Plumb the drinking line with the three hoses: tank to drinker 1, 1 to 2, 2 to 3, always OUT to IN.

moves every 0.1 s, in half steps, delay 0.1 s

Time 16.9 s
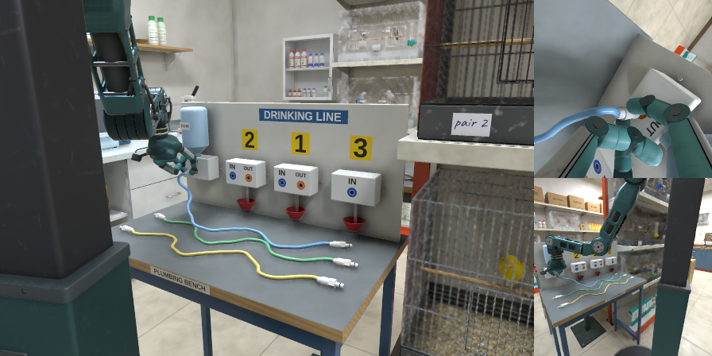C514 R438566525537574556541433562022t500530607i512507651m487508651e431518439

hold
hold
R509496524
R516496539
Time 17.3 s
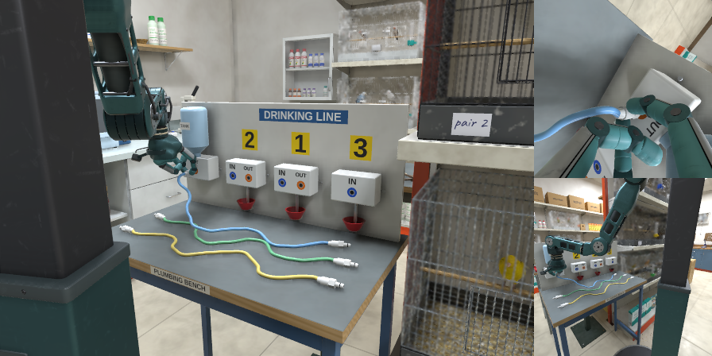C514 R438566525537574556541433562022t500530607i512507650m487507651e431518439

R520498542
R524496547
R524496547
R518498536
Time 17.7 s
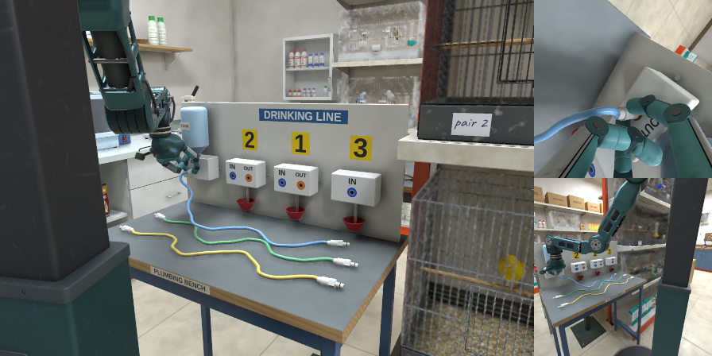C514 R439566528537575555541434563022t500530607i512507650m487508650e432515443

R510498522
R503498508
R500498500
R496498495
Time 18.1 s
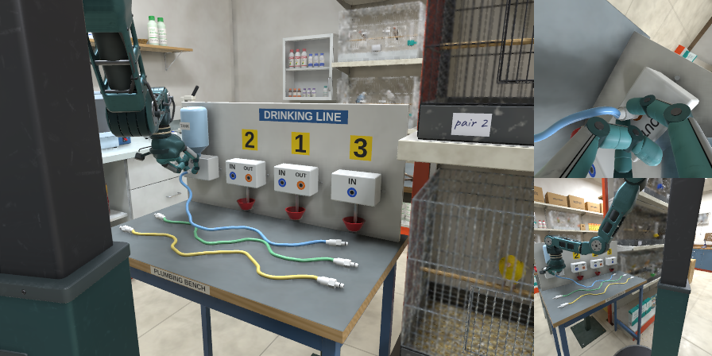C514 R439566528537574556541433562022t500530607i512507650m487508650e431516441

R496498495
hold
R499498496
hold
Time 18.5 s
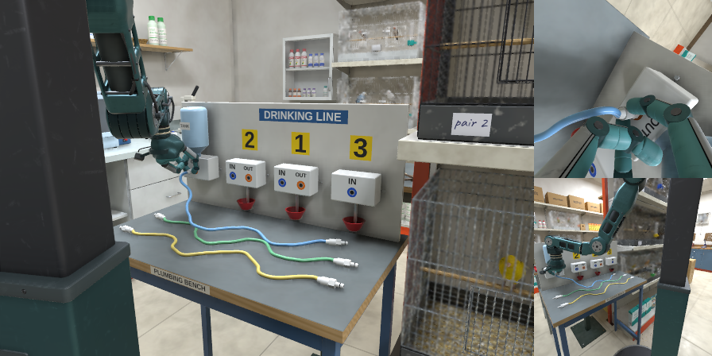C514 R439566527537574556541433562023t500530607i512507650m487508651e431517440

Ri495497495m506497495
Ri512507498m488507498
hold
Ri512507497m488507497
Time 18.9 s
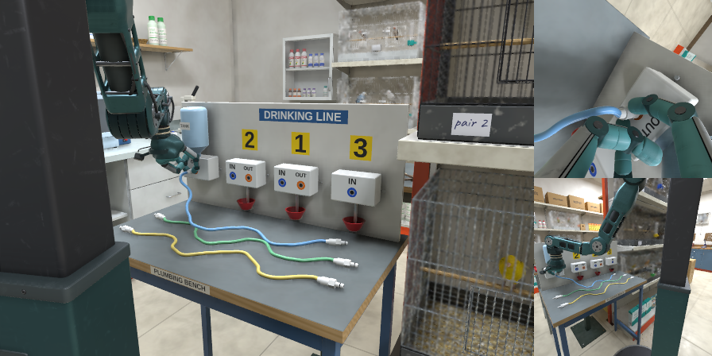C514 R439566527537574556541433562029t500530607i516509648m483510649e431517440

R499500498500498500500i508504502m494504502
Ri502501504m500500504
R500500500500500500500i498499504m503498504
R500500500i496498502m504498502
